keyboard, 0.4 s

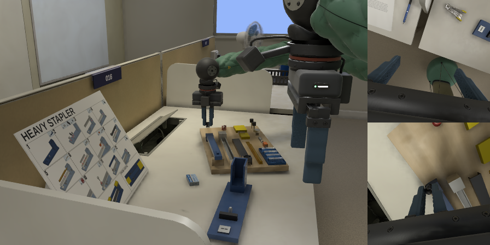R 92 416 1331, 2 100 0, 96 -2 -29, 15. L 166 189 456, 0 100 0, 16 0 99, 110. Camera 500, 0 30 95, 100 0 0

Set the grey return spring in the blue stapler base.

R> d4 r28 s83 x7
